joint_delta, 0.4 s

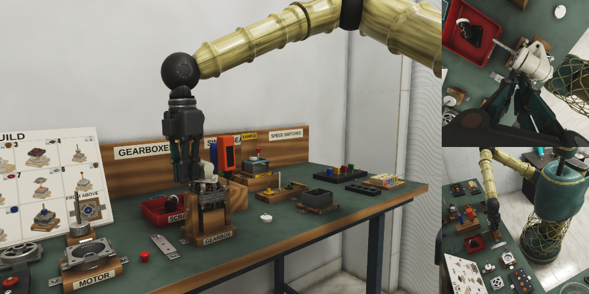R joints 128 24 56 107 121 68 152, 678 -12 162, -1 0 -100, -100 -6 1, 8. Torso joints 510. Base. Camera 156 366 315, 72 -68 -14, -69 -72 -3

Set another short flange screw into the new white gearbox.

R500501500502499498500510 B500500500
